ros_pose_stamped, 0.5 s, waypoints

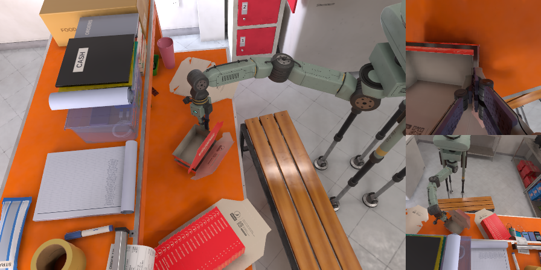R 899 30 116, -2 24 -97, -56 -80 -19, 0. Camera 862 752 1230, 3 -52 -85, -100 5 -6
pose: {position: {x: 0.8991, y: 0.0301, z: 0.1163}, orientation: {x: -0.949, y: 0.290, z: 0.044, w: 0.116}}
gripper: {position: 0.0003}

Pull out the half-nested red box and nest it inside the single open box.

pose: {position: {x: 0.8969, y: 0.0306, z: 0.0816}, orientation: {x: -0.949, y: 0.291, z: 0.044, w: 0.116}}
gripper: {position: 0.0000}
